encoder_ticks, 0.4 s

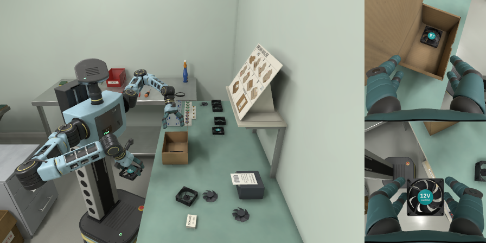R joints 90 74 -78 125 -65 78 -128, 379 -168 945, 0 47 -88, 100 0 0, 76, tips 19 -46 131, 19 46 131, -19 46 132, -19 -46 132. L joints 69 116 -66 141 -64 51 -113, 359 278 932, 41 -46 -79, -70 -71 6, 94, tips 19 55 131, 19 -55 131, -19 -56 131, -19 55 131. Torso joints 589. Base. Camera 1016 -862 1698, -40 77 -49, 89 45 -3
3074,2887,1162,3476,1303,2932,592,76,19,-46,131,19,46,131,-19,46,132,-19,-46,132,2834,3363,1296,3656,1323,2631,764,94,19,55,131,19,-55,131,-19,-56,131,-19,55,131,589,0,0,2048

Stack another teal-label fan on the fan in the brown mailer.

3073,2886,1161,3475,1301,2931,592,75,19,-46,131,19,46,131,-19,33,132,-19,-31,132,2895,3656,1211,3634,1408,2714,637,94,19,55,131,19,-55,131,-19,-56,131,-19,56,131,590,0,0,2048
